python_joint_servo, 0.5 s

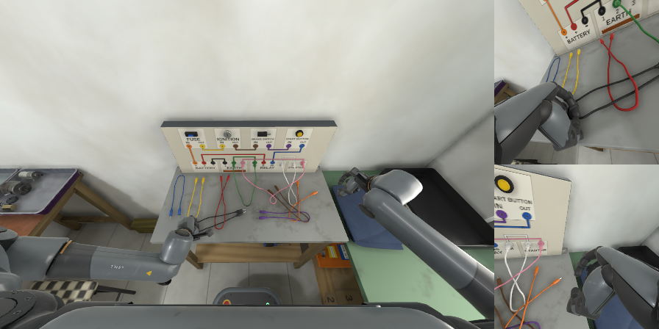R joints -19 61 -5 129 30 -61 79, 474 -351 168, 12 35 -93, 82 -56 -10, 11, tips 18 27 107, 26 65 109, 6 44 75, -13 40 67. L joints 35 69 -102 123 -9 -68 137, 369 209 -2, 2 -13 -99, -88 -47 5, 0, tips 18 -38 107, 24 -51 109, 6 -44 64, -13 -42 57. Torso joints 747. Base. Head 0 49. Camera 128 0 699, 66 0 -75, 0 -100 0
right.servo_j([-0.338, 1.065, -0.082, 2.258, 0.531, -1.059, 1.380])
right.gripper.move(0.011)
right.move_thumb(0.018, 0.027, 0.107)
right.move_index(0.026, 0.065, 0.109)
right.move_middle(0.006, 0.044, 0.075)
right.move_ring(-0.013, 0.040, 0.067)
left.servo_j([0.610, 1.206, -1.785, 2.148, -0.157, -1.181, 2.393])
left.gripper.move(0.000)
left.move_thumb(0.018, -0.038, 0.107)
left.move_index(0.024, -0.051, 0.109)
left.move_middle(0.006, -0.044, 0.064)
left.move_ring(-0.013, -0.042, 0.057)
torso.move(0.747)
base.move(0.000, 0.000, 0.000)
head.move(0.002, 0.850)

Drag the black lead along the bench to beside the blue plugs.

right.servo_j([-0.339, 1.065, -0.080, 2.259, 0.531, -1.058, 1.380])
right.move_index(0.025, 0.065, 0.108)
right.move_middle(0.006, 0.044, 0.076)
right.move_ring(-0.013, 0.040, 0.066)
left.servo_j([0.620, 1.256, -1.769, 2.226, -0.133, -1.206, 2.363])
left.move_thumb(0.018, -0.045, 0.105)
left.move_index(0.024, -0.045, 0.105)
left.move_middle(0.006, -0.045, 0.064)
left.move_ring(-0.013, -0.042, 0.056)
head.move(0.004, 0.851)
